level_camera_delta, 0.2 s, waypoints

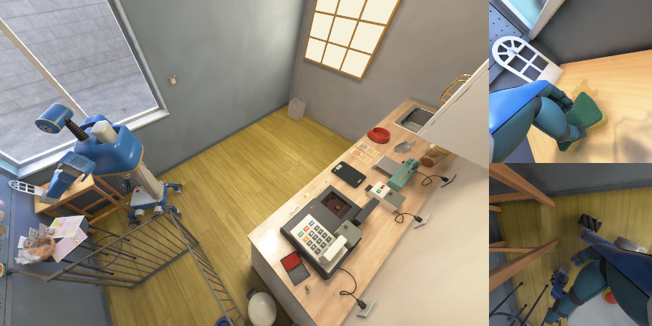R -1430 1711 997, -15 33 -93, -3 94 34, 96, tips 15 -12 123, 21 106 124, 4 106 125. L -1741 1377 858, -4 100 0, 99 4 17, 34, tips 15 -17 125, 21 -66 126, 4 -66 127. Base. Camera 2100, -3 79 62, 100 3 0

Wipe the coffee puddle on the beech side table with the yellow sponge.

R500500500500500501500t500500500i500500500 L557502509500499499484t500491499i500506499m500505498 B500500500
